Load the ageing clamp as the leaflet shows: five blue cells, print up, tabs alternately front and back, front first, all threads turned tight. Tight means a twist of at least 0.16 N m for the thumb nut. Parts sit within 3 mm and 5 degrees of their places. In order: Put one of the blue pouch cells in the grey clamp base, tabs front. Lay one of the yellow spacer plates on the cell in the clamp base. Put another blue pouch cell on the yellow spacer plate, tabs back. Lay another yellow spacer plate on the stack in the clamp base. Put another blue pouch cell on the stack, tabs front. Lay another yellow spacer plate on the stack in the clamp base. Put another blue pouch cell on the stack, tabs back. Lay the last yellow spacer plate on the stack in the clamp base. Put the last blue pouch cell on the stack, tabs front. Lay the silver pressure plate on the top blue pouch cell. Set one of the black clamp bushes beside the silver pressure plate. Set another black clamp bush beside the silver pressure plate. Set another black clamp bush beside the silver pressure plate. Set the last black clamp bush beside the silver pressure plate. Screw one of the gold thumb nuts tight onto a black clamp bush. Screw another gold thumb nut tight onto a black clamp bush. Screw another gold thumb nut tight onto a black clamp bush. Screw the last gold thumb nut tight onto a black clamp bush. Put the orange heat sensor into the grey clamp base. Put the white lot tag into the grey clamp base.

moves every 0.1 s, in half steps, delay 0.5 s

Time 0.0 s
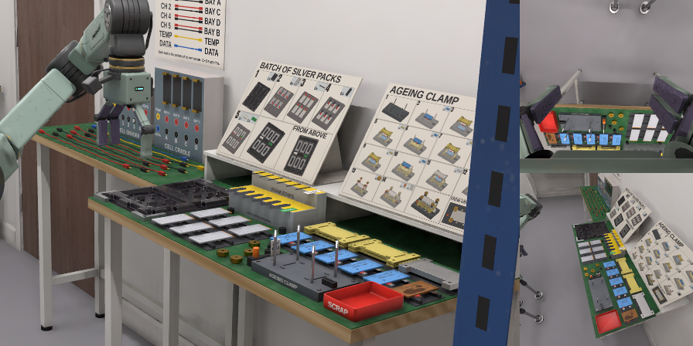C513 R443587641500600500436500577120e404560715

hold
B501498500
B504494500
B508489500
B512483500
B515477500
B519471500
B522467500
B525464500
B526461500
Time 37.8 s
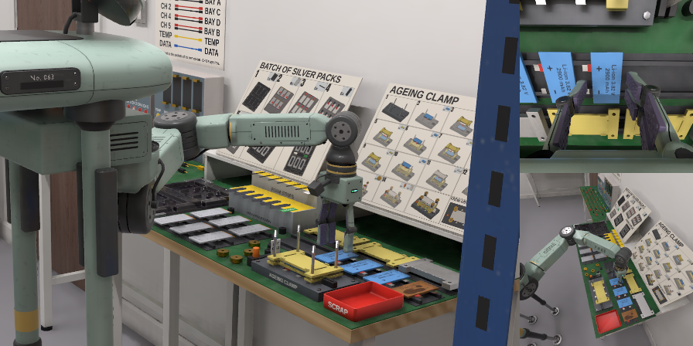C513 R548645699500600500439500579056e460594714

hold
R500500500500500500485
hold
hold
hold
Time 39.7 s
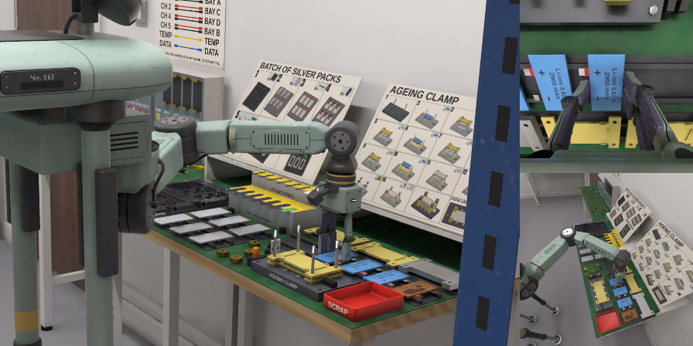C513 R548650699500600500439500579047e459596714

R491456484500386500500
R489460482500388500500
R487462481498386501500
R485466477498386501500
R485468475498386501500e490474492
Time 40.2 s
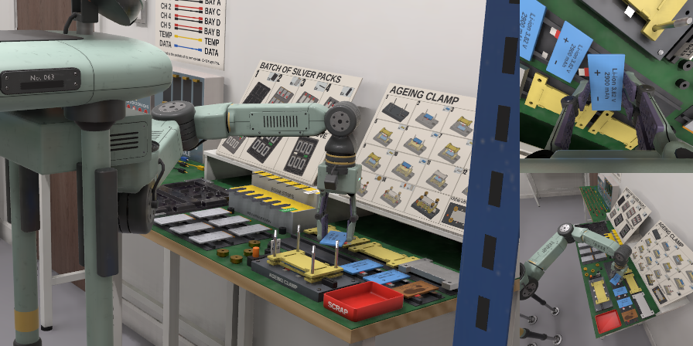C513 R547637697500600500401500514047e458585712

R484470473500386500500e490482494
R482474474500388500500e491494498
R481476470500384500500e490484494
R481480470498386501500e491494498
R481482468498388501500e491494498
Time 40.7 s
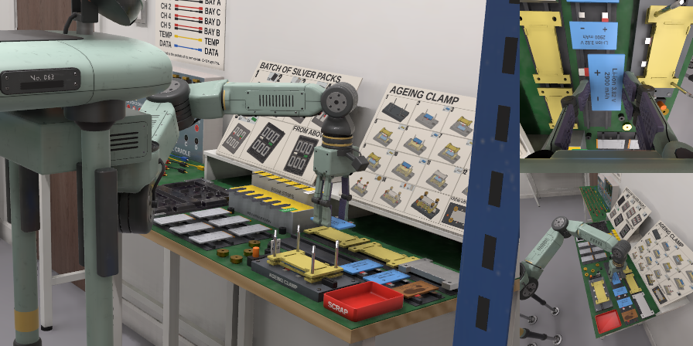C513 R544628693500600500428500430047e456575709

R478488466498388501500e492500500
R477492463501386502500e492500502
R475498463501386502500e492496500
R477502463500386500500e492502502
R477512463498384501500e490504503
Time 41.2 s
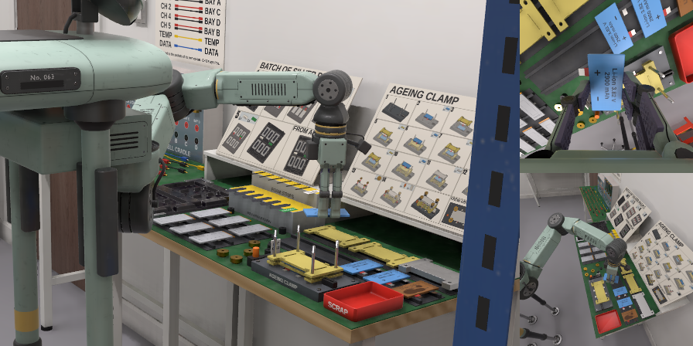C513 R540621685501600500522500402047e453572708

R478522465498386501500e495510504
R481534470498388501500e491496498
R485544477500394500500e495512505
R490556486500422500500e501524510
R496568493498454501500e503530512
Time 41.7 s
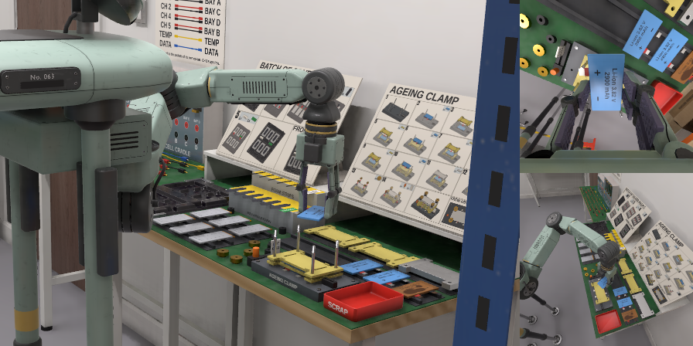C513 R534620676500600501594500466047e450571709

R499560498500480500500e502520508
R500544500
R500522500
hold
hold
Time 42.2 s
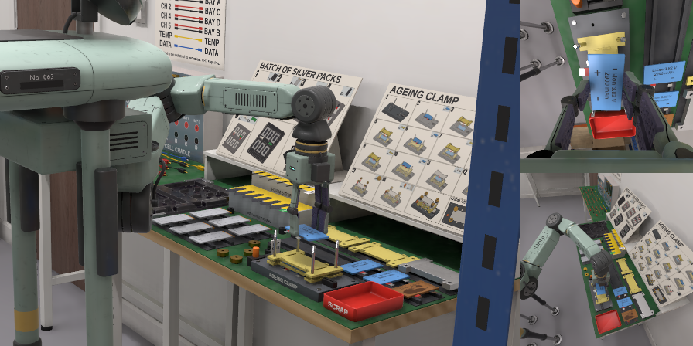C513 R530630669500600500584500554047e449574710

hold
R500510500
R500518500500502500500
R500518500
R500512500
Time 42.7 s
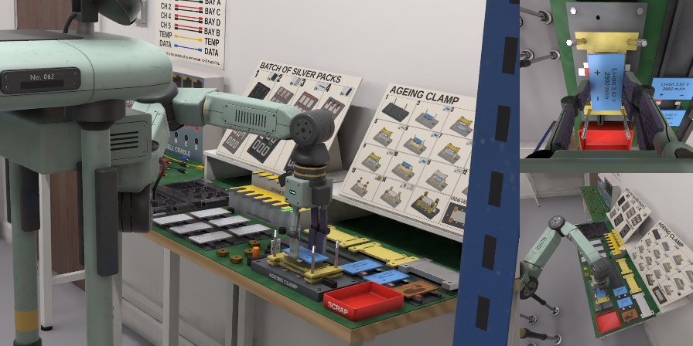C513 R530639669500600500579500561047e450577711

R500506500
hold
hold
R500502500500500500510
R500502500500500500508
hold
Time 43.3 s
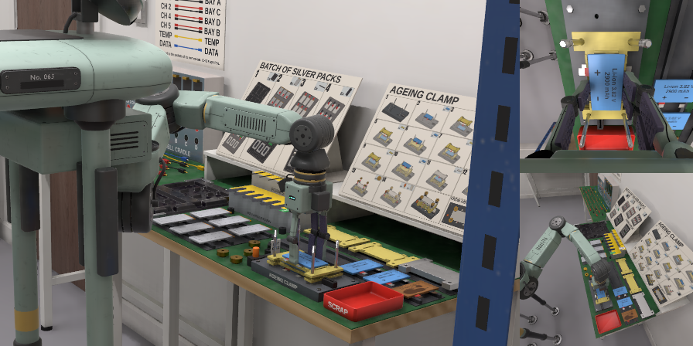C513 R530643669500600500579500561047e450579711

hold
hold
hold
R501470502500506500500
R502440506500516500507
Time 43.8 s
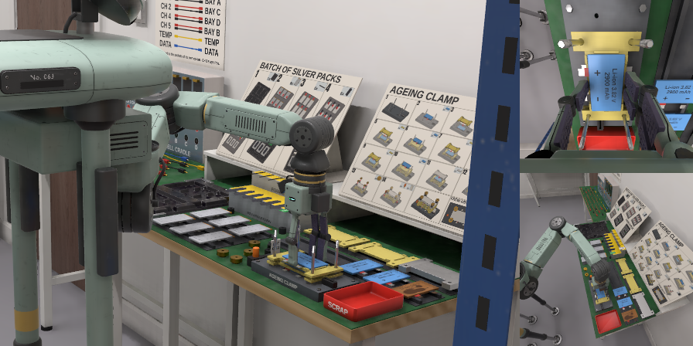C513 R530643669500600500579500561055e450579711

R509414525500550500500
R515412548500584500500e503510503
R521424571500604500500e508526508
R525446584500610500500e515532508
R529466592501610502500e521536509
R530480594501610502500
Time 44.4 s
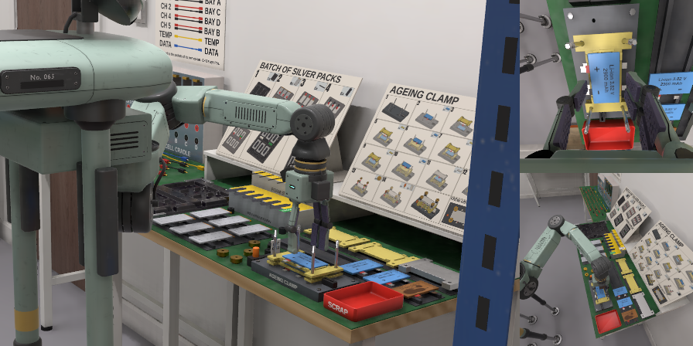C513 R530635670500600500585500553055e449577711

R530494594502612499500
R530502594502612499500
R529512592502610499500e514502498
R529518590502608499500e514494496
R527526590502610499500e515492496
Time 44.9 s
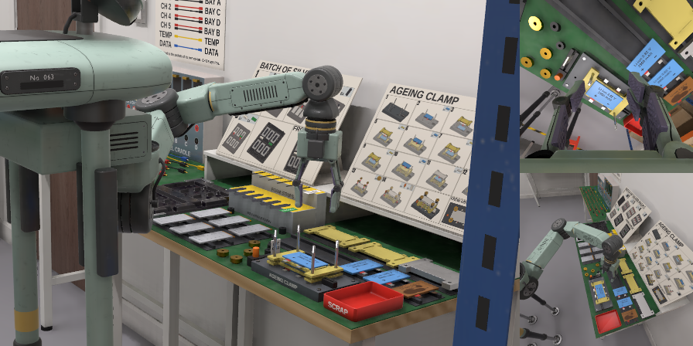C513 R537619692500600499590500456062e453584713

R528536588501608498500e518500497
R526550588501610498500e518500497
R525564584501612498500e525516499
R523574568504600499500
R516580550504586499500
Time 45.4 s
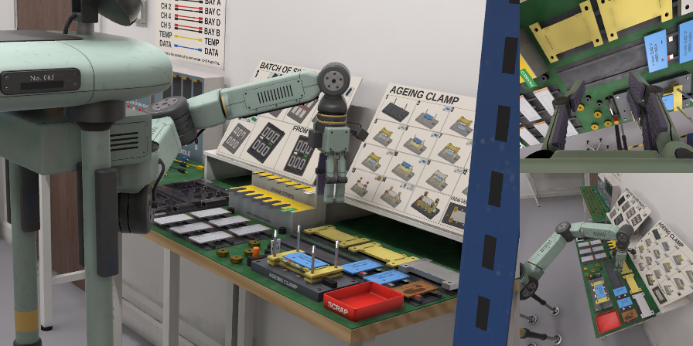C513 R544622715499600499514499401062e458586713

R510568528502560499500
R504550514501534498500
R502528506
R501512502502504499500
hold
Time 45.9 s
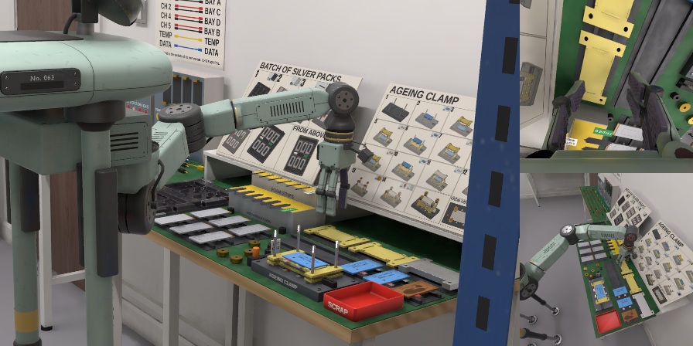C513 R549636732499600499437499423062e462589712

R500500500500500500500
hold
R503514503
R510530506
R510534506
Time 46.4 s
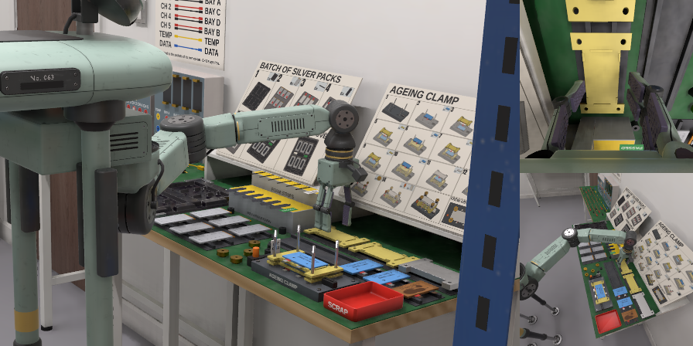C513 R550645735500600500421500439062e463595713

R503522503
R500510500
hold
hold
R500500500500502500486
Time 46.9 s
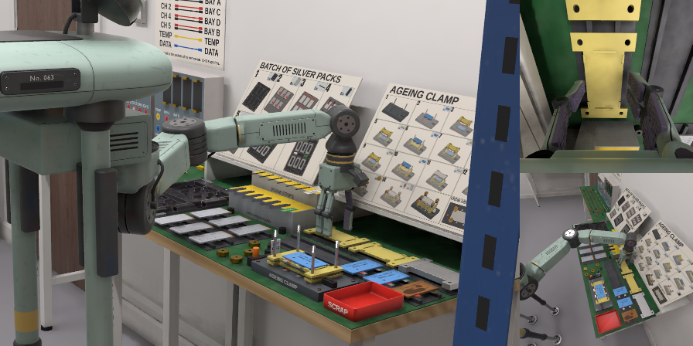C513 R551648736500600500421500439062e464597713

hold
R500500500500500500500
hold
hold
hold
hold
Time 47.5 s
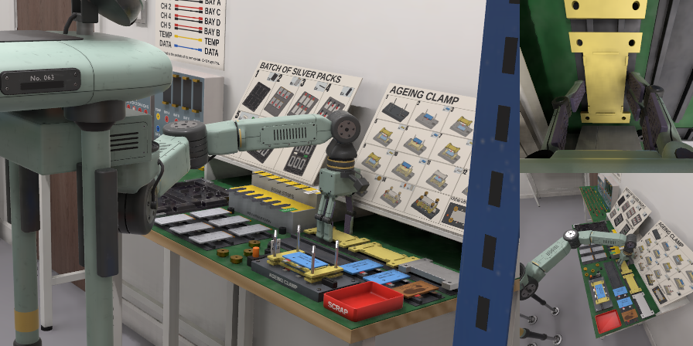C513 R551650736500600500420500439061e464598713

R500500500500500500490
hold
hold
hold
hold
R498480492
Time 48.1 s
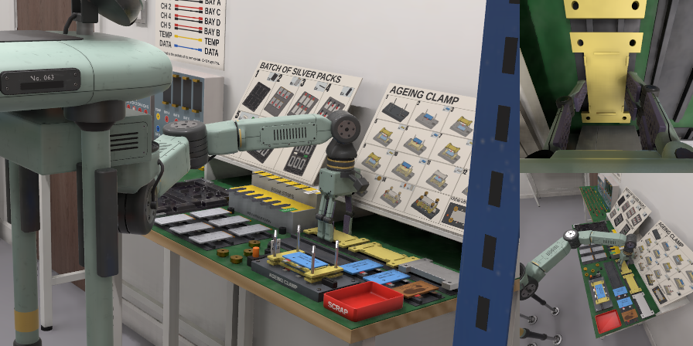C513 R551650736500600500421500439055e464598713

R495458483
R485436454
R476430428
R468434407
R466440397
R465448394e465446493
R464452390e468442490
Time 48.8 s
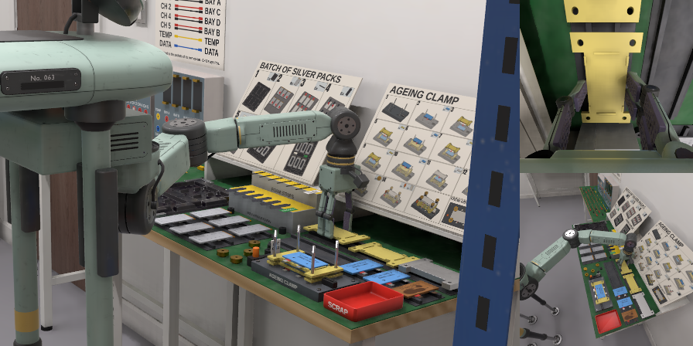C513 R551645734500600500421500439055e462595713

R463460388
R463466386
R463472386
R462478384
R465492395
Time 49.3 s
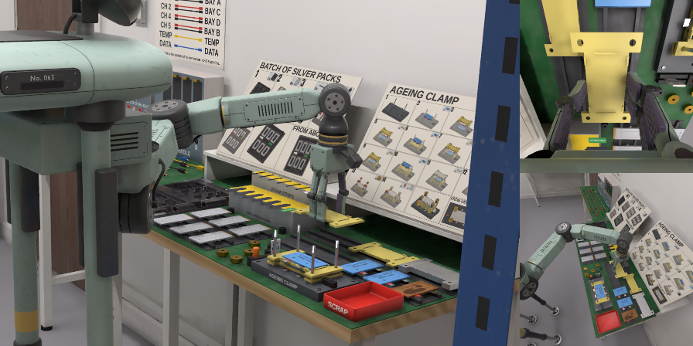C513 R544631712501600501421501439055e454586713

R471506410e509506502
R482520441
R491528467
R497520488
hold
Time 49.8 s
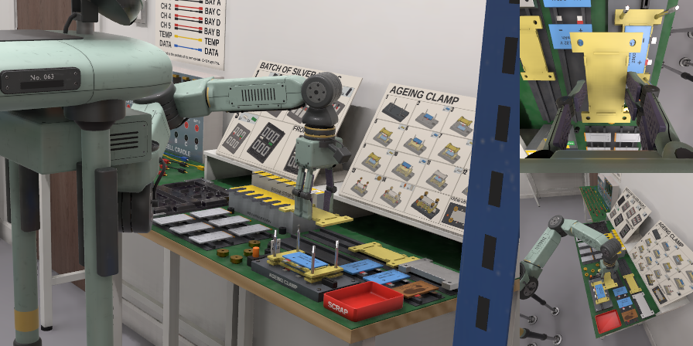C513 R534623682501600501421501439055e449577711

R500500500
hold
R500502500
R500510500
R500520500
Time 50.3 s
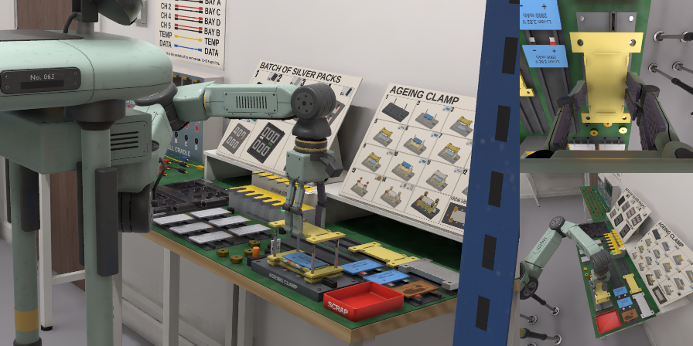C513 R529627669500600500421500439055e451578711

R500524500
R500526500
R500528500
R500532500
R500538500
R500542500
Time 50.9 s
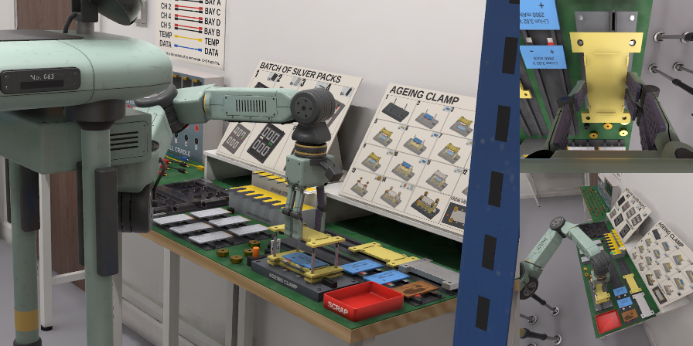C513 R529630669500600500421500439055e451579712

R500534500
R500520500
R500508500
hold
hold
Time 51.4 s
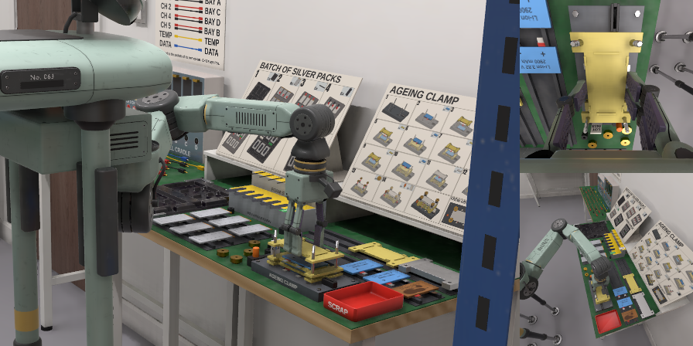C513 R529638669500600500421500439055e451583713

R500502500500500500510
R500502500500500500508
hold
hold
hold
hold
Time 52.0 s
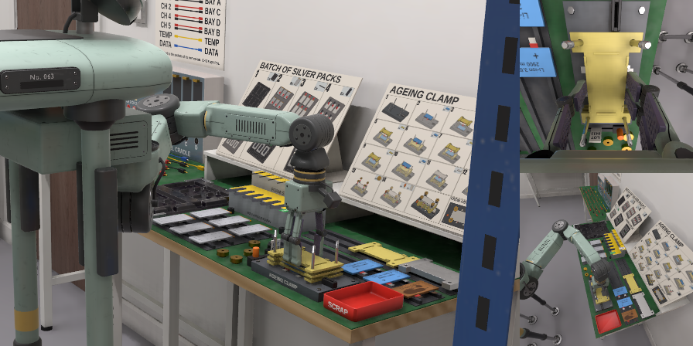C513 R529642669500600500421500439055e451585713

R501470502500510500500
R507442502500526500493
R526422512500558500500
R548426524500588500500
R572458536500604500500e556504493
R581502540500606500500e561504490
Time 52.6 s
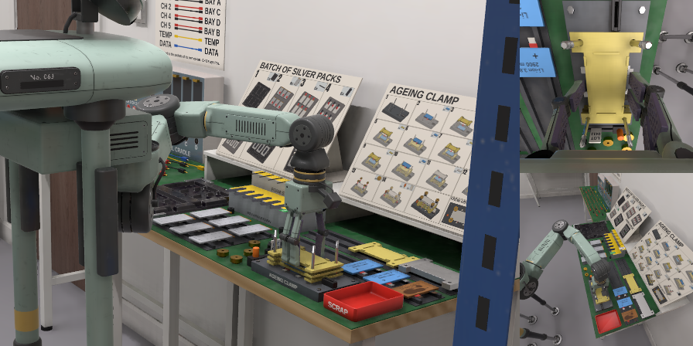C513 R529642669500600500421500439063e451585713

R586536541502608499500
R581554540502608499500
R570566535502596499500
R558566530501580498500
R538556519501554498500
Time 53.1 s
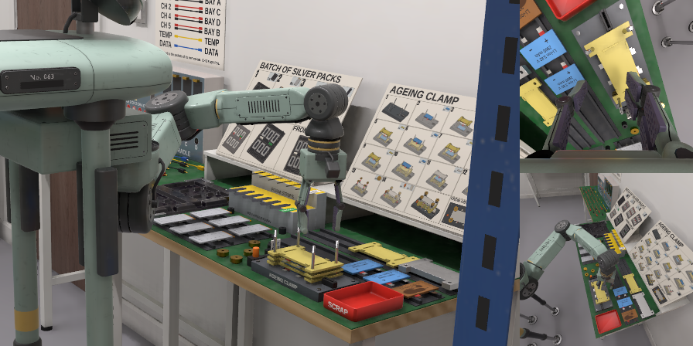C513 R538627673500600499400500491056e458583712

R522542511502528499500
R507522504502510499500
hold
R501502502499500498500
hold
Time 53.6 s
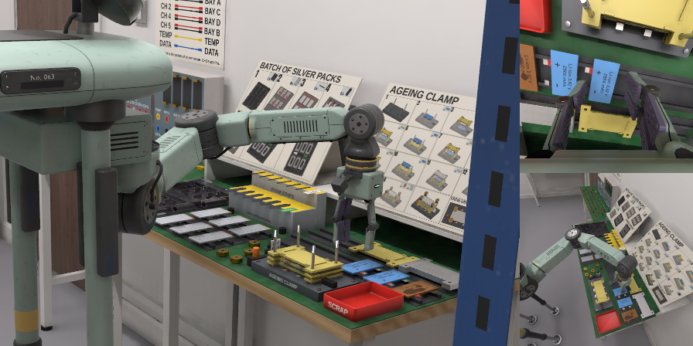C513 R557639683499600500429500570056e473593710

R500502500
R500514500
R500526500
R500528500500502500500
R500518500
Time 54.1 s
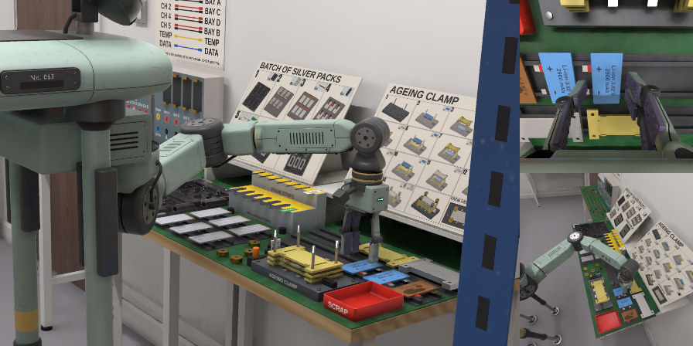C513 R560645684500600500439500579056e474596710

R500508500
hold
hold
R500500500500500500485
hold
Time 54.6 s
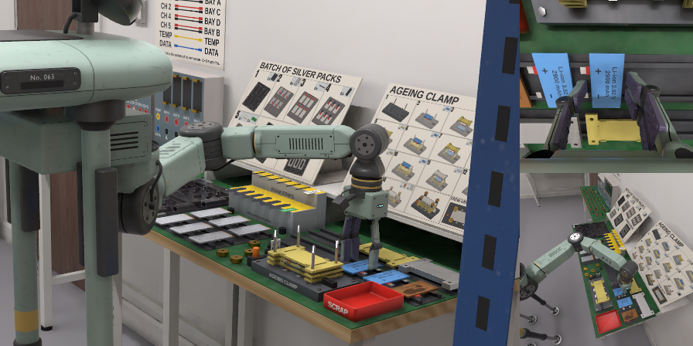C513 R560649684500600500439500579056e474599710

hold
hold
hold
hold
hold
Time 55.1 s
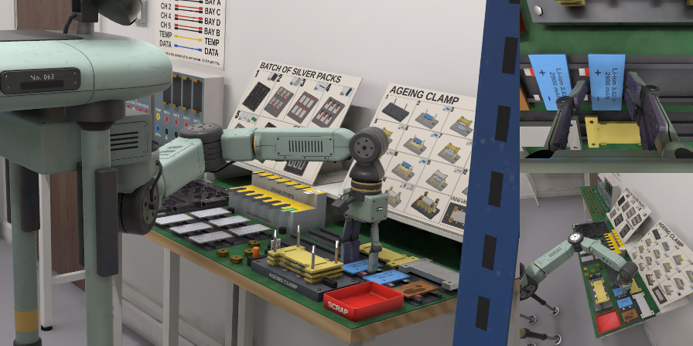C513 R560650684500600500439500579051e474599710

R500500500500500500492
hold
hold
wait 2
R500482500500494500500
R498460499500486500500
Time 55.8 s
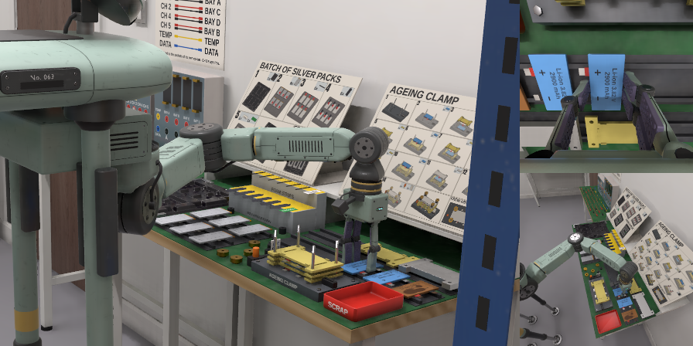C513 R560650684500600500439500579047e474599710

R490428494500464500500
R481404491500440500500
R467394484500422500500
R454394477500412500500
R440402469498406501500
R426416464499406502500
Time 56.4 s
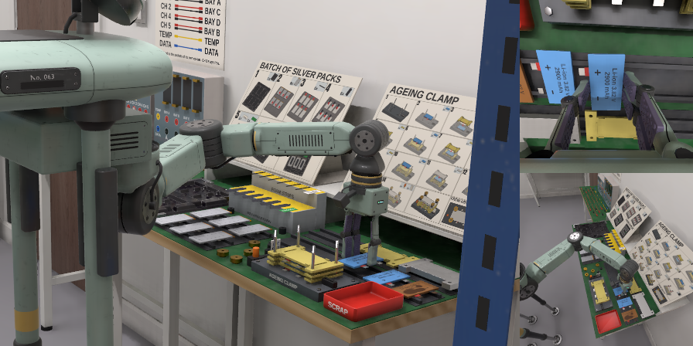C513 R560645684500600500434500575047e474597710

R412442458499406502500
R407474455499408502500
R421528461498414501500
R445576473498424501500e451512511
R474598486497454503500e483548521
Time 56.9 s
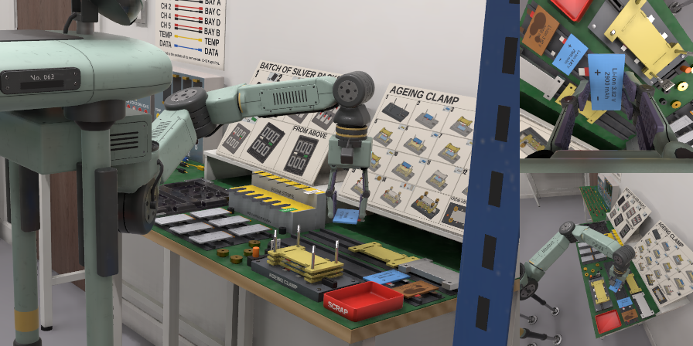C513 R548619678501600500401501511047e467581709

R490594494498480501500e499558521
R498572499
R499548498
R500524500500500500500
hold
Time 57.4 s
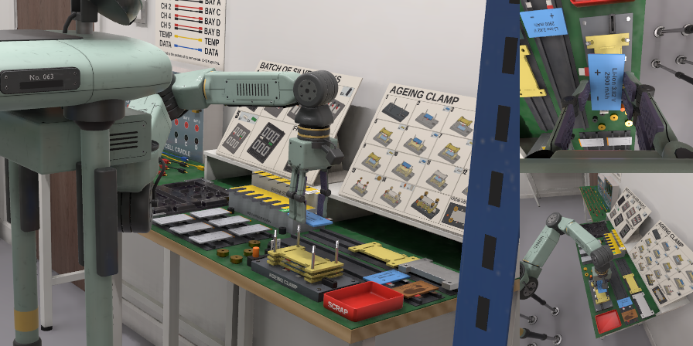C513 R530623669500600501419501442047e450572709

hold
hold
R500508500
R500518500500502500500
R500518500
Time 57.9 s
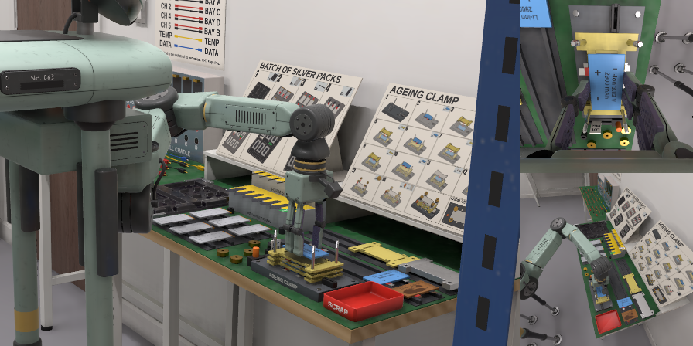C513 R529637669500600500421500438047e450581712

R500512500
hold
R500502500
hold
hold
R500502500500500500510
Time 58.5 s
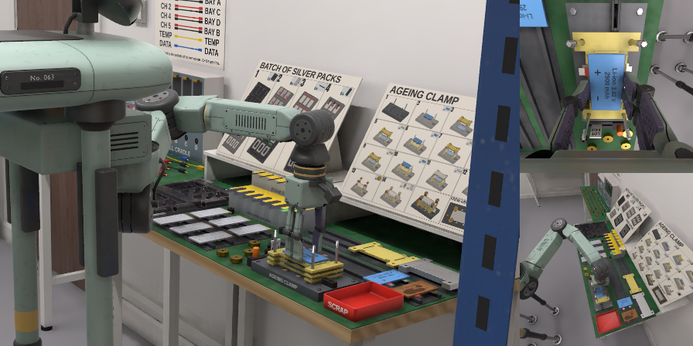C513 R529640669500600500421500439047e450583713

R500502500500500500508
hold
hold
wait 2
R501470502
R508444508500500500507
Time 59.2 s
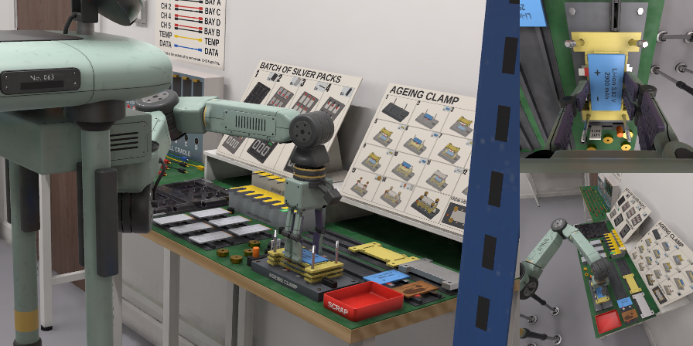C513 R529640669500600500421500439055e450583713

R535438530
R566454552
R587476570
R593496574
R591510575
R591522575
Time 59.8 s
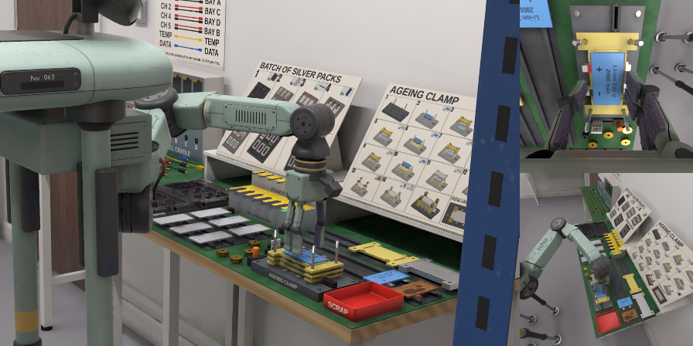C513 R531633670500600500421500439057e451579711

R590532573
R587540570
R578548564
R564554551
R539548531
